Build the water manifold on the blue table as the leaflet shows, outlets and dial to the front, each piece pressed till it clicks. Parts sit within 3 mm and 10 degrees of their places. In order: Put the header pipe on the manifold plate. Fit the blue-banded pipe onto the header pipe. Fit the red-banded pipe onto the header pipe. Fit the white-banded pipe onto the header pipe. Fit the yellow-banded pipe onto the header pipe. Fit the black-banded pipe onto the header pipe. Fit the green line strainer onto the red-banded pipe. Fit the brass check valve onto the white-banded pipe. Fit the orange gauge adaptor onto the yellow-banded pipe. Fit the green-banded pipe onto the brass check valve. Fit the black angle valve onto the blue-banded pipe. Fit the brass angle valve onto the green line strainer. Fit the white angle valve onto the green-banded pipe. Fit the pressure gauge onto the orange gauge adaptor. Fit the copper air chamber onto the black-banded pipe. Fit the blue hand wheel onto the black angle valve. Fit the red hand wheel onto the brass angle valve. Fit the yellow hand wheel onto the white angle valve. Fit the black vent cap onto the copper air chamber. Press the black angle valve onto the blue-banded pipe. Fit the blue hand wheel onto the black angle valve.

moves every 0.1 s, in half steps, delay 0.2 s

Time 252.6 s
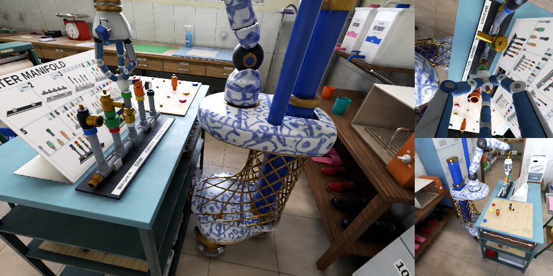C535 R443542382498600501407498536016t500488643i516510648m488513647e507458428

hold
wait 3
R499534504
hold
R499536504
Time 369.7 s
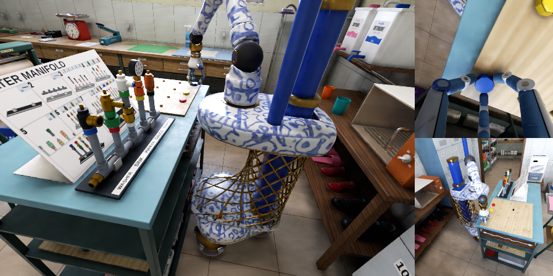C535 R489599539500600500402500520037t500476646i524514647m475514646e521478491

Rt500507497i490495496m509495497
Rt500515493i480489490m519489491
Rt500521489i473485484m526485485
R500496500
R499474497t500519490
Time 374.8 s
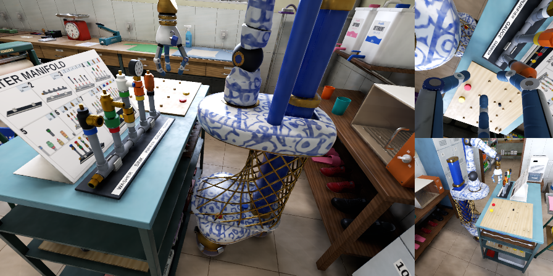C535 R470553435500600500401500517059t500461647i532519647m467519647e541452423

R512574583502504501500
R510574583
R509572580502502501500
R509572580
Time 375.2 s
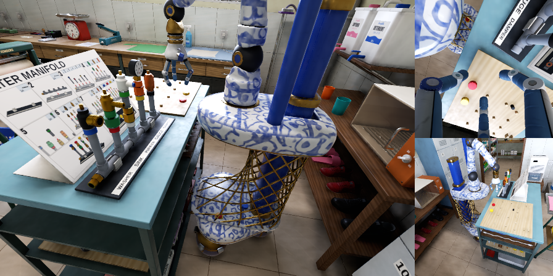C535 R473570453500600500402500519064t500460647i535520647m465520647e532452435

R509570576502502501500
R508560567502502501500
R505548555502502501500
R504536542
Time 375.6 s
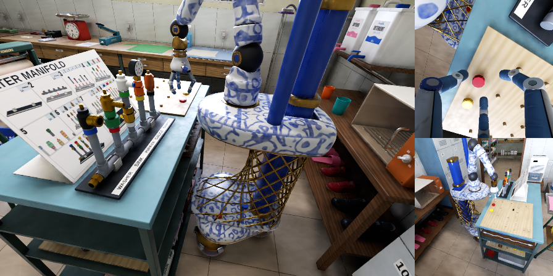C535 R475585469500600499402500520065t500460647i535520647m465520647e521456452

R503524527
R502510513
hold
hold
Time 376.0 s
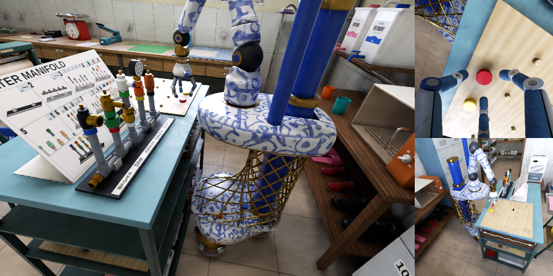C535 R476592477500600500402500520065t500460647i535520647m465520647e516460462

hold
hold
R498510499t500505500i496497500m505498500e495508513
R496522499
R497526501t500505500i495497500m505497500
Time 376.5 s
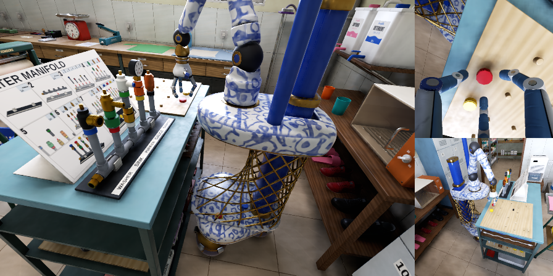C535 R476592478500600500402500520065t500460647i535520647m465520647e516460462

R498522499t500505500i495498500m505497500
R500516500t500505500i495498500m505497500
R500510500t500505500i495497500m505497500
Rt500505500i496497500m505497500
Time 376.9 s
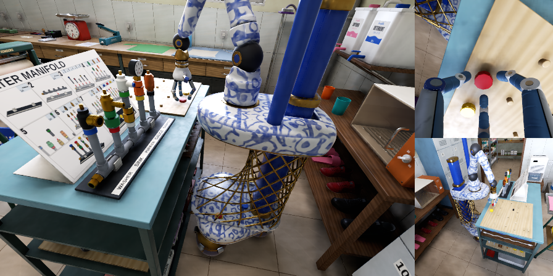C535 R475597478500600500402500520052t500466647i530517647m470517647e513463465

Rt500505500i496497500m505497500
R500500500t500505500i495497500m505497500
Rt500505500i495498500m505497500
Rt500501500i495497500m501499500
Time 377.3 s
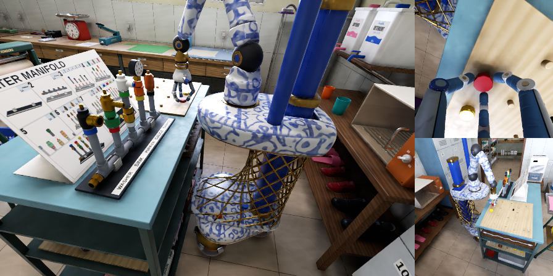C535 R475598478500600500402500520039t500472647i524514647m476514647e511464466

Rt500507497i490494496m510494495
Rt500515493i481489490m520488489
Rt500522489i474485483m528484483
Ri475485484m526485484
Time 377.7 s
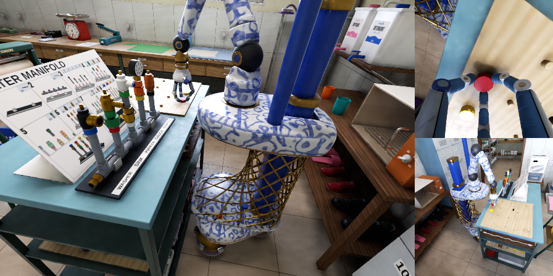C535 R475598478500600500402500520033t500475647i521512647m479512647e511464466

Ri476485485
R500496500
R499472496
R500444489
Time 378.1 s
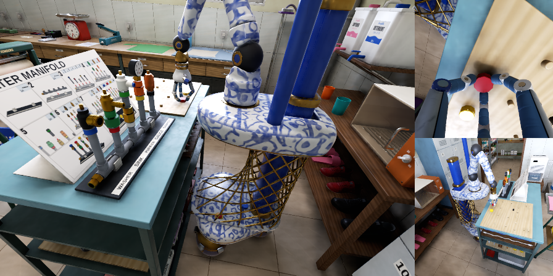C535 R475598478500600500402500520031t500476646i520512646m480512646e511464466

R498428465500502500500
R492422440
R490424422498502499500
R491430414498504499500
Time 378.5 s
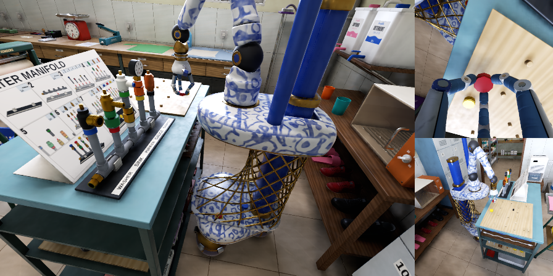C535 R475586472500600501402499521031t500476646i520512646m480512646e519458458

R491434409498504499500
R491436407498504499500
R491438409
R492438405498502499500
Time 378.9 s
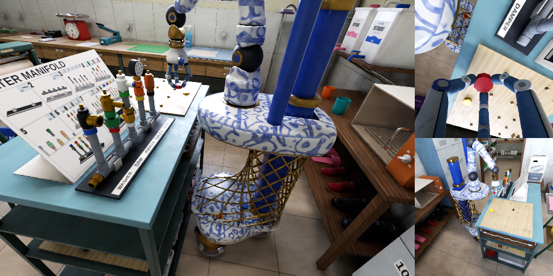C535 R473571454500600501403499524031t500476646i520512646m480512646e529452439

R490440405498504499500
R490440405
R488442406498504499500
R484442403498504499500e517504476
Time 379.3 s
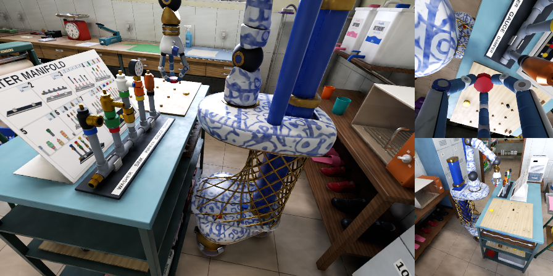C535 R471557433500600501403499526031t500476646i520512646m480512646e539452425

R480444403498504499500
R475446406498504499500
R469448405496504499500
R460450406i477484485m525484484
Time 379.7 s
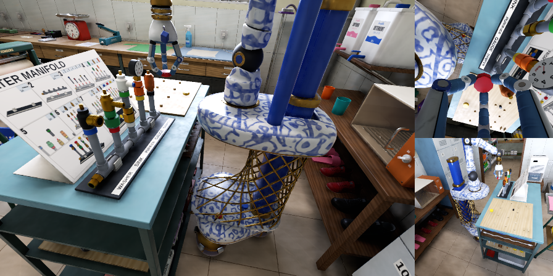C535 R467545413500600501404499529031t500476646i520512646m480512646e543452420

R453454408497502501500
R448456411497504501500
R443458411
R441462412500502500500
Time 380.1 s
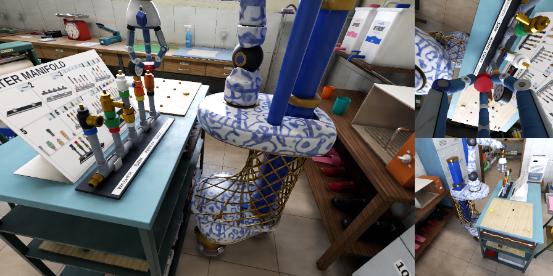C535 R458534392500600501405500531031t500476646i520511646m480512646e530452430

R440468414499504502500
R442476419
R451490431
R459504443500502500500
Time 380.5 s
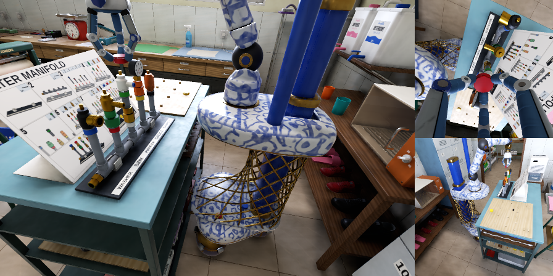C535 R446526374500600500406500534031t500476646i520511646m480512646e503460434

R474516465
R488522485m524484485e482512496
R497514497e492504505
R500506500e501500504
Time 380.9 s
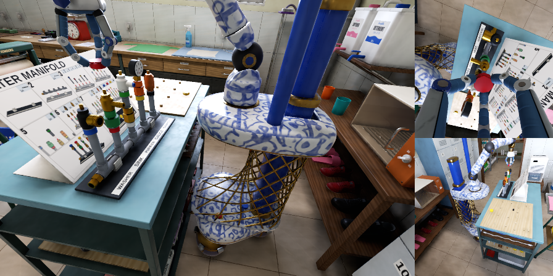C535 R438528364501600501406501535031t500476646i520511646m480512646e490468426

R500500500499498502500
hold
hold
hold
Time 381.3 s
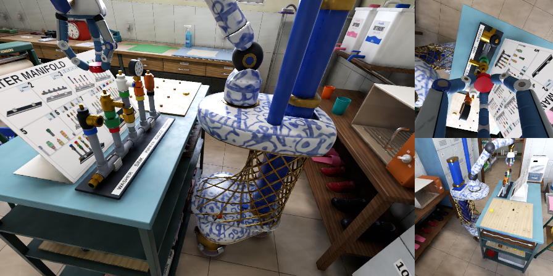C535 R438529363500600500406500534031t500476646i520511646m480511646e489469426

R502518501499502497500
R501536503
R499540502498500499500
R500536500498500499500
R500530500
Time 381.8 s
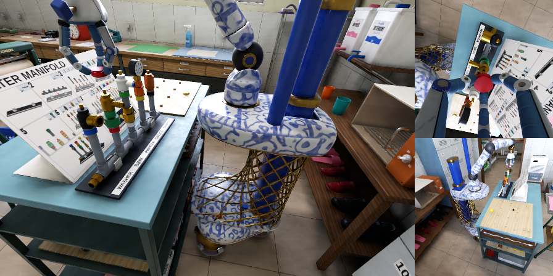C535 R438533363501600500406501535031t500476646i520511646m480511646e489469427

R499526502
R502524501
R502518501
R500510500
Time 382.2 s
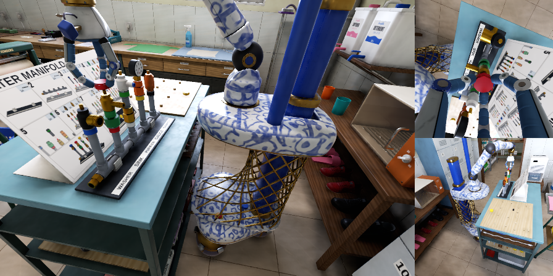C535 R438540363501600499406502535031t500476646i520511646m480511646e488470427

hold
hold
hold
R500506500t500526487i471481480m529480481
